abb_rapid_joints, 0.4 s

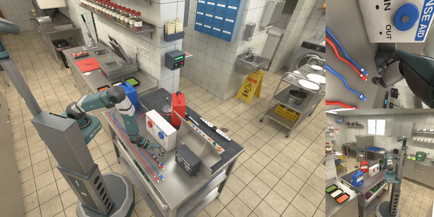R joints 80 55 120 -50 -55, 135 -537 69, -41 -53 -74, 78 -63 3, 11, tips 15 28 124, 16 65 125, 6 43 75. Torso joints 812. Base. Camera -549 -802 1138, 72 26 -64, 34 -94 1
MoveAbsJ [80.1,54.8,119.9,-49.6,-55.3], vmax, fine, tool0;
g_MoveTo 10.7;
Set_thumb [14.9,28.3,124.1];
Set_index [15.6,64.5,124.9];
Set_middle [6.3,43.5,74.6];
Set_torso [812.0];
Set_base [0.0,0.0,0.0];

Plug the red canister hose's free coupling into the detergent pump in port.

MoveAbsJ [81.8,58.5,114.9,-47.2,-53.7], vmax, fine, tool0;
g_MoveTo 4.2;
Set_thumb [14.9,34.3,124.2];
Set_index [15.6,61.5,124.9];
Set_middle [6.3,43.5,74.7];
